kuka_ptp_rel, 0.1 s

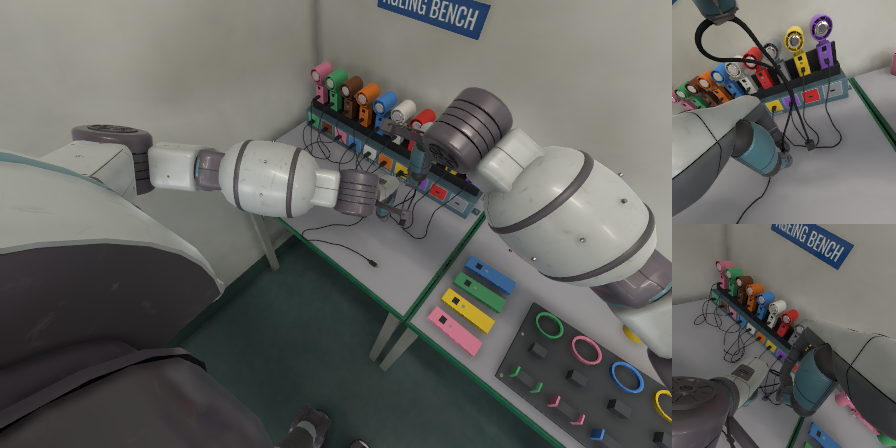R joints 67 20 -67 118 31 -93 71, 573 141 281, -1 14 -99, 98 18 1, 0, tips 24 45 133, 28 61 134, 9 56 79. L joints 52 56 -72 122 15 -69 87, 583 185 101, 11 -12 -99, -98 -19 -8, 0, tips 21 -46 153, 25 -68 155, 9 -54 83. Torso joints 554. Base. Camera 107 39 743, 48 31 -82, 54 -84 0

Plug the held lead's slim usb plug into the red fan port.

R: PTP_REL {A1 -2.74, A2 2.49, A3 1.40, A4 0.89, A5 0.03, A6 4.53, A7 0.46}
L: PTP_REL {A1 2.63, A2 -0.37, A3 -1.78, A4 -0.49, A5 1.15, A6 -0.56, A7 -7.03}
